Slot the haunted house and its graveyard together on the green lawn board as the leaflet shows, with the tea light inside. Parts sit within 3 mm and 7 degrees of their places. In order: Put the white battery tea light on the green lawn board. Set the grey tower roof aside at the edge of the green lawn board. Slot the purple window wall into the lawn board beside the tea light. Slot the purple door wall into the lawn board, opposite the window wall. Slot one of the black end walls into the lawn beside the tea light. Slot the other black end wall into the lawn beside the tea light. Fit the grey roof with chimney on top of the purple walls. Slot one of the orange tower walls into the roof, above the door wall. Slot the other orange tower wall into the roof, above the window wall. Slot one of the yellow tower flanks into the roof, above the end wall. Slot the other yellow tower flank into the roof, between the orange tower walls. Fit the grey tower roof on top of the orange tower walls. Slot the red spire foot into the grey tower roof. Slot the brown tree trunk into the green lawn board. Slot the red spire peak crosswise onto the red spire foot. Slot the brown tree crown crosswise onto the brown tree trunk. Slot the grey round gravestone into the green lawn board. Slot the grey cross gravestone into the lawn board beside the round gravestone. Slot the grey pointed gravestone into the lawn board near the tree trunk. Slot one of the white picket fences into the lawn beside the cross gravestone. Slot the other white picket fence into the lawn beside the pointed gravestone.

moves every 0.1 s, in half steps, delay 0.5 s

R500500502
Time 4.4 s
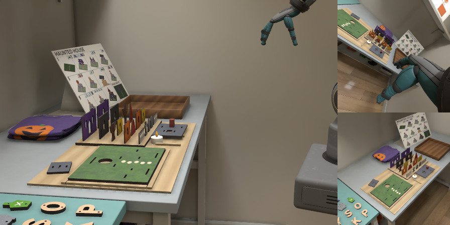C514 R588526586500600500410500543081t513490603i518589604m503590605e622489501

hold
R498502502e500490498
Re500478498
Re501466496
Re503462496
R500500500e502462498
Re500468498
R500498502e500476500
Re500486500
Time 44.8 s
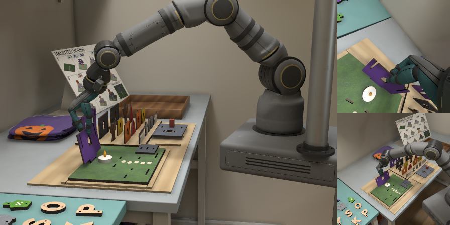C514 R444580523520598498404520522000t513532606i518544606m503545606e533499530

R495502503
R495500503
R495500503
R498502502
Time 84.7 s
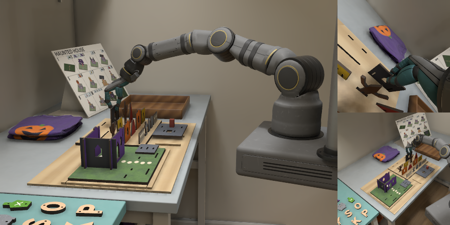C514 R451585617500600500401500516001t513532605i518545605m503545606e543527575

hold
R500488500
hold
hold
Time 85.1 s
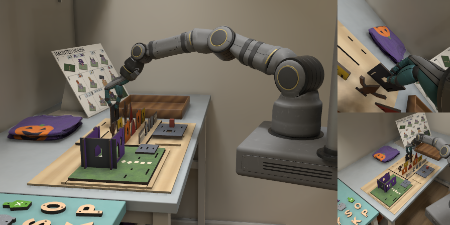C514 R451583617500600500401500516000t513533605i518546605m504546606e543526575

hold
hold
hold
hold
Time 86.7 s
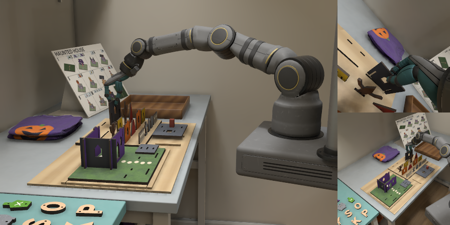C514 R451580617500600500401500516000t514533605i518546605m504545606e543525574

R507474432500458502500
R505482430498456500500
R506488428498456500500
R508488428498456500500
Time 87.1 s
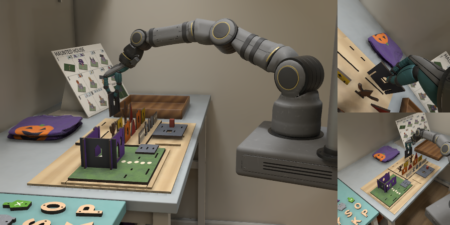C514 R451571613500600500401500512000t514533605i518546605m504545606e544520573

R508488426500456502500
R508488426498456502500i499495498m500497498e507496503
R508488428498456502500e504502503
R508488428498456502500e498502500
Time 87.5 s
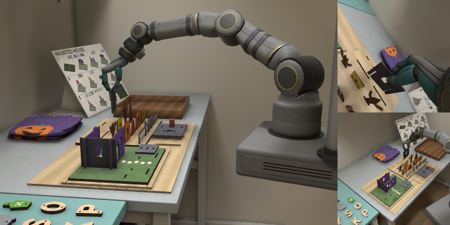C514 R452566601499600500401499486000t514533605i518546605m504545606e548514573

R506488428500456502500e495502495
R506488426500456500500e491502494
R506488428498456500500e487506491
R508488428498456500500e484506489
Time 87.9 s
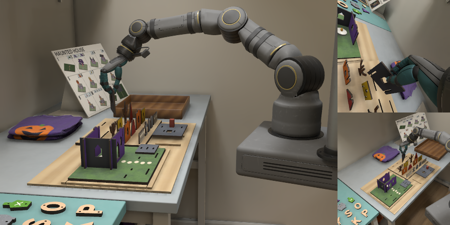C514 R454564587498600500409498459000t514533605i518546605m504545606e550512573

R508488428498458502500
R508488428500456502500
R506488428500456502500
R506490428500456500500
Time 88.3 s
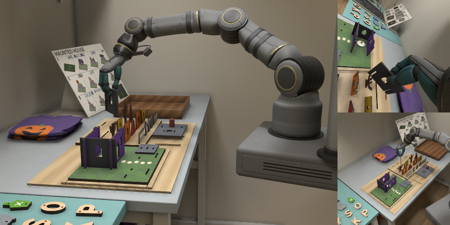C514 R455562574498600499424498435000t514533605i517546605m504545605e549512573

R506488428498458500500
R508488428498458500500t499508497m500498499
R508488428498456500500
R508490428500456502500
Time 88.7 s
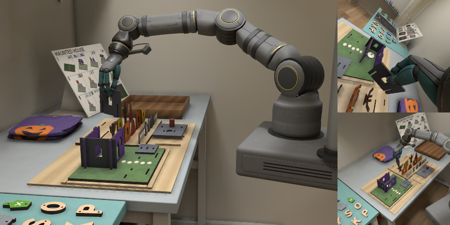C514 R456560560497600498445497417000t514533605i517546605m504545605e547513570

R506498436500462502500
R506510446500470500500
R504520468500482500500
R503524486
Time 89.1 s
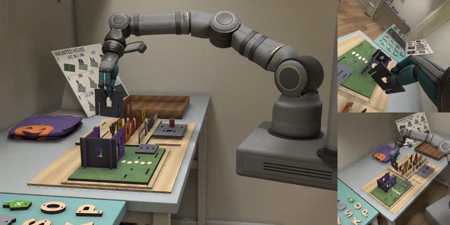C514 R457558547498600497470496405000t513533605i517546605m504545606e541515566

hold
hold
R500500500
R500500500
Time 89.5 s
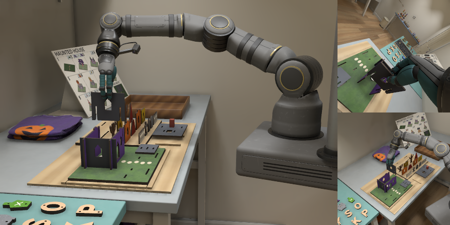C514 R458558535498600496492496400000t513533605i517546605m504545606e536518560

hold
R502502502
R502512502500502500500
R502524502500506498500
R502536500
R502542500
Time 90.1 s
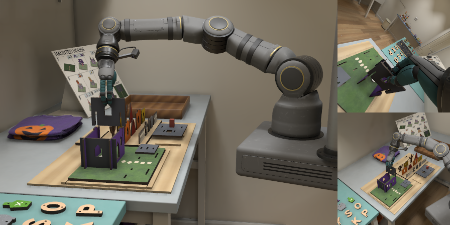C514 R458561534498600496494496400000t513533605i517546605m504545606e536518560

R502542500
R500536502
R500528502
R500522500
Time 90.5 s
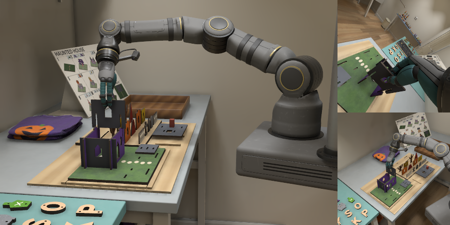C514 R458563534498600496493496400000t513533605i517546605m504545606e536519561

R502512500
Rt501507498m500497499
hold
hold
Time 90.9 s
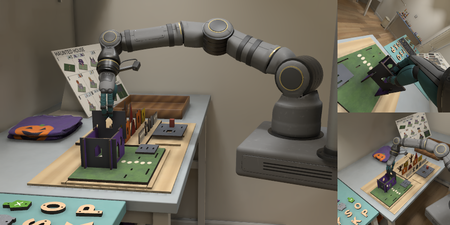C514 R458571534499600496491496400000t513533605i517546605m504545606e536520562

R500508502498500502500
R502518502495500503500
R502528502
R502530500
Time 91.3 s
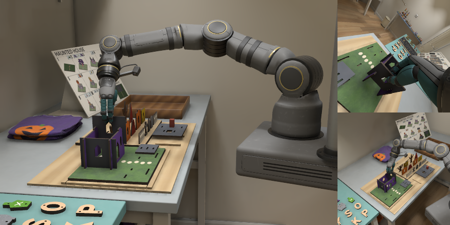C514 R458574534499600496491496400000t513533605i517546605m504545606e536521563

R500528500
R500524500
R502518502
R502512502t500506499i500496499m500498500
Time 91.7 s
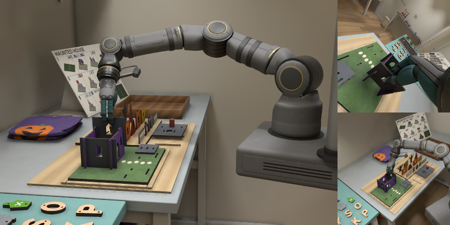C514 R458576534498600495491495400000t513533605i517546605m504545606e536522564

R502506502t500502500i500499500m500499500
Rt500499500i500501500m500501500
Rt500498500i500501500
Rt500498499i500502499m500502499
